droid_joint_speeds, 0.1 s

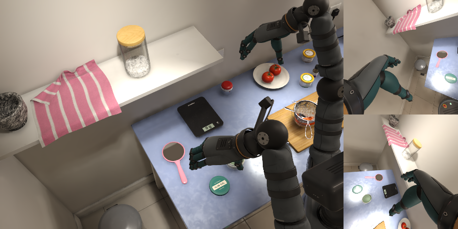R joints -8 147 41 29 125 -113 -13, 324 -379 646, 0 0 -100, 100 0 0, 96, tips 15 -12 123, 21 106 124, 4 106 125, -13 107 122, -28 104 102. L joints 157 1 -100 45 118 -104 45, 383 -6 614, 0 0 -100, -100 0 0, 96, tips 15 12 123, 21 -106 124, 4 -106 125, -13 -107 122, -28 -104 102. Torso joints 713. Camera 336 375 1351, 23 -54 -81, -95 -29 -7

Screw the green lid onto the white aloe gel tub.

[0.47, -0.65, 0.03, 1.37, 0.03, 0.32, 0.38, 0.00, 0.000, 0.000, 0.000, 0.000, 0.000, 0.000, 0.000, 0.000, 0.000, 0.000, 0.000, 0.000, 0.000, 0.000, 0.000, -0.12, 0.43, 0.18, 0.93, 0.03, 0.44, 0.28, 0.00, 0.000, 0.000, 0.000, 0.000, 0.000, 0.000, 0.000, 0.000, 0.000, 0.000, 0.000, 0.000, 0.000, 0.000, 0.000, 0.000]
